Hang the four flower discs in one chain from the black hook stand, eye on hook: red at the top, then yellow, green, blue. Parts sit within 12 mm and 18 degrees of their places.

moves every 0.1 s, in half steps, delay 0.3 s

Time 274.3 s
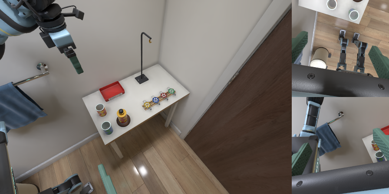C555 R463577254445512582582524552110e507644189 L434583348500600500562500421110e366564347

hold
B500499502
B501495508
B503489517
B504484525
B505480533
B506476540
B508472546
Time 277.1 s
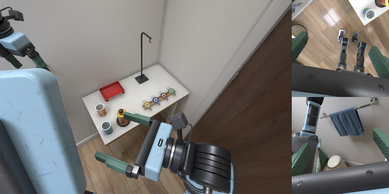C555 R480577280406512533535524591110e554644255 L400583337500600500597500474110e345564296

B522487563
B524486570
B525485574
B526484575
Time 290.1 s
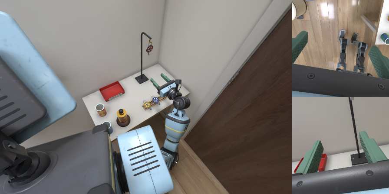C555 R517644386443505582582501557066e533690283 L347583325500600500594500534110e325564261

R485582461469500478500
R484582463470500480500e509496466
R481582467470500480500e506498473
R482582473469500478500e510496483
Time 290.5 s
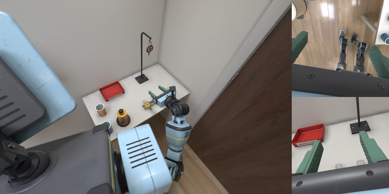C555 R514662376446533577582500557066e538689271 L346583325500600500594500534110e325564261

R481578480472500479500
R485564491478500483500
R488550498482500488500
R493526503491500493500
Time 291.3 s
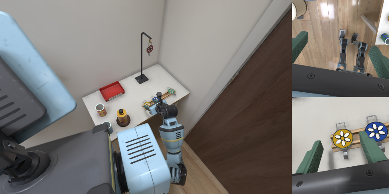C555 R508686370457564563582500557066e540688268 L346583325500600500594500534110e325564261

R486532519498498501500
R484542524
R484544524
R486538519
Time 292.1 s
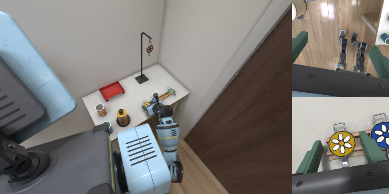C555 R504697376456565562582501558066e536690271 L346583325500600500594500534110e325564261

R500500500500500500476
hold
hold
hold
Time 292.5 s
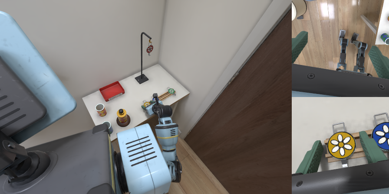C555 R504698376456565562582500558057e535690271 L346583325500600500594500534110e325564261

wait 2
R501478502503500503504
R504456505509500505500
R510436513518500512500
R512426519526500519500
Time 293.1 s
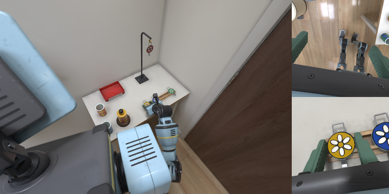C555 R504698376455564562582501558049e536690271 L346583325500600500594500534110e325564261

R517422525531500522500e492504506
R522422530533500521500e488506512
R524422535531500522500e489504520
R525426537531500522500e489502526
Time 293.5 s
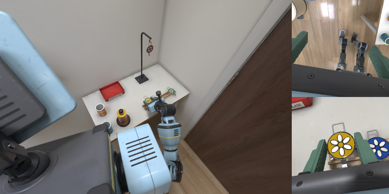C555 R506683379450550571582501558049e536690272 L346583325500600500594500534110e325564261

R525428539531500522500e486504532
R524428542531502522500
R522430545531502522500
R520432546531500522500
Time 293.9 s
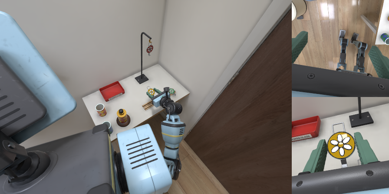C555 R511667387443523579581500558049e533691277 L347583325500600500594500534110e325564261

R516434548531500522500
R510434550531500522500
R500438552531500522500
R494444553528500521500e444492567
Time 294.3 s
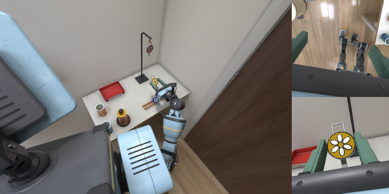C555 R516653396442498582582500558049e530691285 L346583325500600500594500534110e325564261

R489454546525502518500e445490559
R484466535519502514500
R490484517510500509500
R497496503503500503500
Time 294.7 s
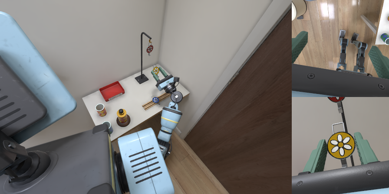C555 R516640407444471578581500558049e522689300 L347583325500600500594500534110e325564261

hold
R500500500
R499498503
R492492512
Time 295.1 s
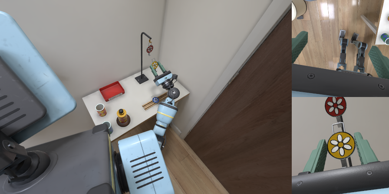C555 R514635412447460575582500557049e516688305 L346583325500600500594500534110e325564261

R485486522500498500500
R481486526503498501500
R481490526503500503500
R482498525507500506500
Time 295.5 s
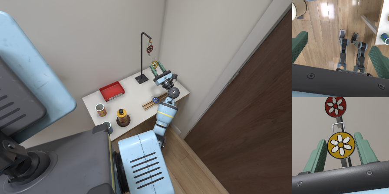C555 R514634413447460575582500557049e516687306 L346583325500600500594500534110e325564261

R483504522512500508500
R487510516515500511500
R492516512516502513500
R495516509516500513500
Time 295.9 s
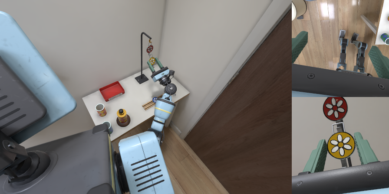C555 R510632418447457573581500558049e513685311 L346583325500600500594500534110e325564261

R495516504516500513500
hold
R498502501503500503500
R501502502
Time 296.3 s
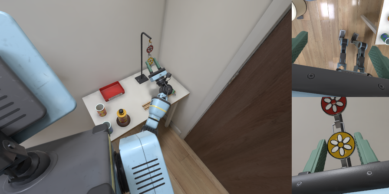C555 R508635421453442566581500558049e503683316 L346583325500600500594500534110e325564261

hold
hold
R500502500499500498517
hold
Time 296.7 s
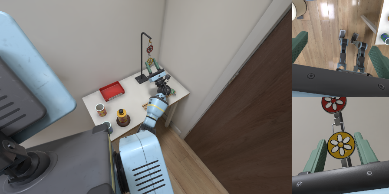C555 R507636422454439565582500558049e502683317 L346583325500600500594500534110e325564261

R500502500
hold
hold
hold
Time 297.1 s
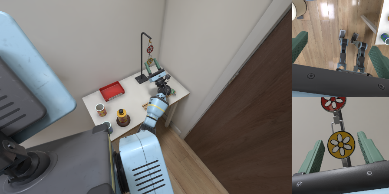C555 R507636422454439565582499558066e502683316 L346583325500600500594500534110e325564261

R512504486491500495500
R524506470482500488500
R535510459475500482500e556526452
R538514457472500479500
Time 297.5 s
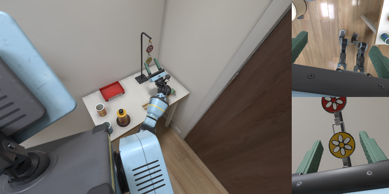C555 R507637421453440565581500558066e504684315 L346583325500600500594500534110e325564261

R541520459472500479500
R544522461472500479500
R548528464472500479500
R549532468472500479500
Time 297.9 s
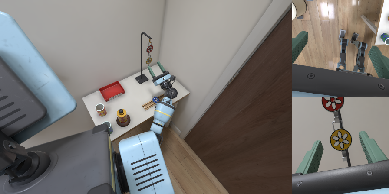C555 R515639413447461575582500558066e518688304 L346583325500600500594500534110e325564261

R551536472470500480500
R553538475470500480500e566478472
R552544480469500478500e560474479
R552548484471500478500
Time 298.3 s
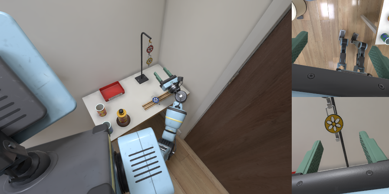C555 R524645406443483581582500558066e531687296 L346583325500600500594500534110e325564261

R550550490472500479500
R549552492470500480500
R548554495469500478500
R545556498471500478500
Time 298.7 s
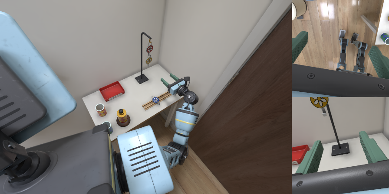C555 R536655401443511581582500557066e545682291 L346583325500600500594500534110e325564261

R542558502472500479500
R541560504470500480500
R534562509469500478500e525464522
R527562512472500479500e516468528
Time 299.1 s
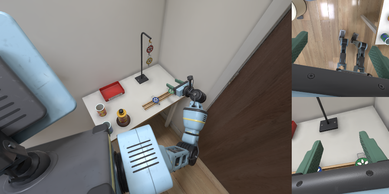C555 R546666400447537576582500558066e555674289 L346583325500600500594500534110e325564261

R517556514475500482500e512474528
R509546511478502485500
R503526507
R501506502497500497500
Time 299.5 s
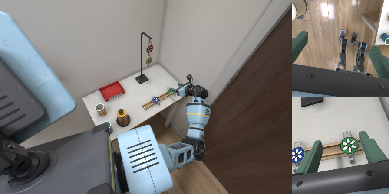C555 R554681402455563563582500558066e562665295 L346583325500600500594500534110e325564261

hold
hold
hold
R494518507
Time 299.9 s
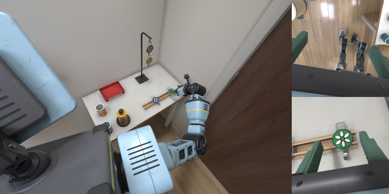C555 R555686403459570559582500557066e562663297 L346583325500600500594500534110e325564261

R488534514
R486546519
R485546522
R488538518
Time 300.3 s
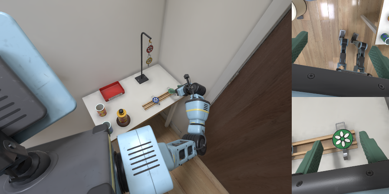C555 R554689404459570558582500558066e561664298 L346583325500600500594500534110e325564261

R492526512
R496514506
hold
hold
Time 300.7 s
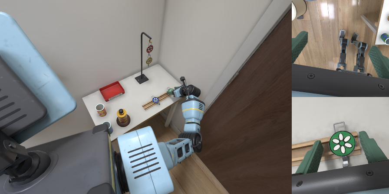C555 R551697408458570559582500558066e558666301 L346583325500600500594500534110e325564261

R500500500500500500476
hold
hold
hold
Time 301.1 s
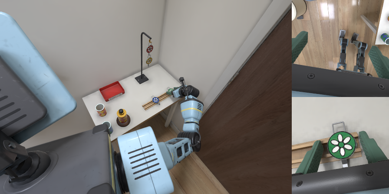C555 R551699409459570559582500557062e558666301 L346583325500600500594500534110e325564261

hold
hold
R497480499505500502504
R495460498509500505500e500504489
R488446497516500513500e495514483
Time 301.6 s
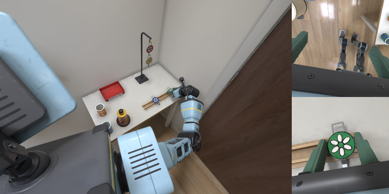C555 R551699409459570559582500557049e558666301 L346583325500600500594500534110e325564261

R479440496526500519500e487526475
R471440493531500522500e481534471
R467440490531500522500e475536472
R463444490531500522500e470538476
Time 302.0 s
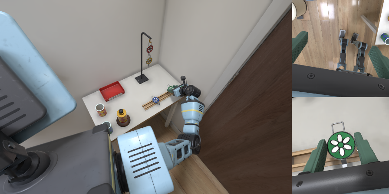C555 R548688408453558567582500557049e557669298 L346583325500600499594500534110e325564261

R459448491530500520500e463540479
R455452491531500522500
R453454492531498522500
R452456494531498522500
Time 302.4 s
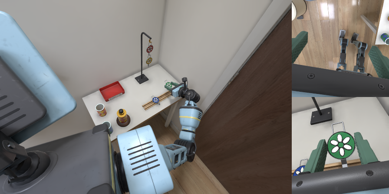C555 R540676406446533577582500557049e550678292 L346583325500600499594500534110e325564261

R449458498529500522500
R448462500529500522500
R446466506531500522500
R448470516531500522500
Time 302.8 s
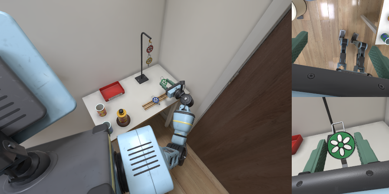C555 R530666405443506582582500557049e539686290 L346583325500600500594500534110e325564261

R451474523530500520500
R460480528527500517500
R470486526522500517500
R483492516
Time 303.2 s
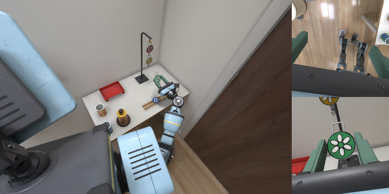C555 R519659408444478580582500557049e524691294 L346583325500600500594500534110e325564261

R494498507503500503500
hold
hold
R491492510
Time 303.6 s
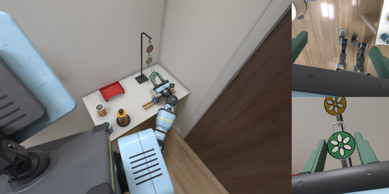C555 R514657412446466577582500557049e516691299 L346583325500600500594500534110e325564261

R483486522e492492521
R481486528e489492526
R482492525e489492524
R485496522502500504500
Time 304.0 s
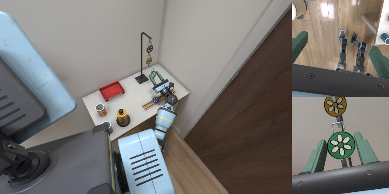C555 R513655414446466577582500557049e515690301 L346583325500600500594500534110e325564261

R486502519504500505500
R489510515506500504500
R493514509506500504500
R497516503506500504500
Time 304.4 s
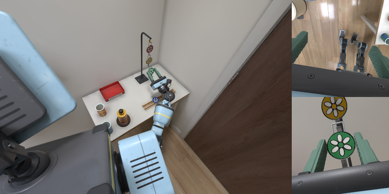C555 R509654419446464576582501558049e512688306 L346583325500600500594500534110e325564261

R498514501506500504500
R498508501
hold
hold
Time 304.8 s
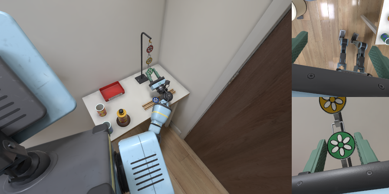C555 R508657420448458574582500558049e509688308 L346583325500600500594500534110e325564261

R500502500500500500517
hold
R501502502
hold
hold
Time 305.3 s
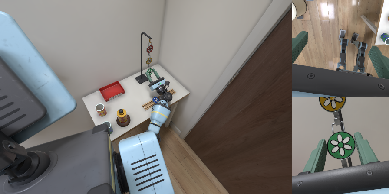C555 R508658420448458574582500558055e509688308 L346583325500600500594500534110e325564261

hold
R511504485487500490500
R521508472475500482500
R525508463472500479500
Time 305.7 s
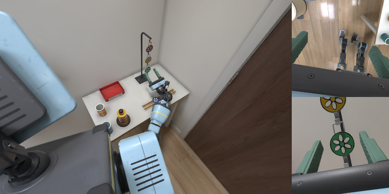C555 R508658420448458574582500558066e509687308 L346583325500600500594500534110e325564261

R525508461470500480500
R522510460469500478500e574496453
R522512460469500478500e571490459
R524514459469498478500e569484464
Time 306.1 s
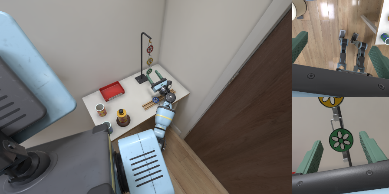C555 R512659414444478580582500558066e523690298 L347583325500600500594500534110e325564261

R523514457469498478500
R523514457469500478500
R522516456469500478500
R521518456469500478500
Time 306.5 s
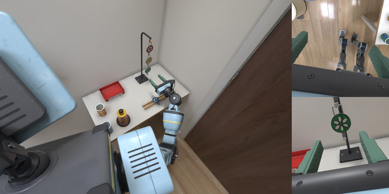C555 R517662406442503582582500558066e534688291 L346583325500600499594500534110e325564261

R518520455469500478500
R515524454469500478500
R513528455469498478500
R508534457469498478500e531476491
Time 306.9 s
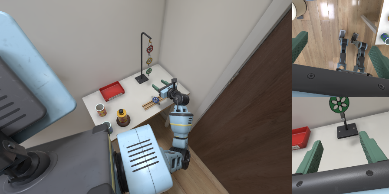C555 R522666396446535577582500557066e550680284 L346583325500600500594500534110e325564261

R503540462469500478500
R498546470469500478500
R496550480469500478500
R492550492472500479500
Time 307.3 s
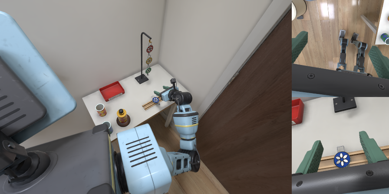C555 R525673386453559566582500558066e557674281 L346583325500600500594500534110e325564261

R493542499475500482500
R496526502485500489500
R500508500494500496500
hold
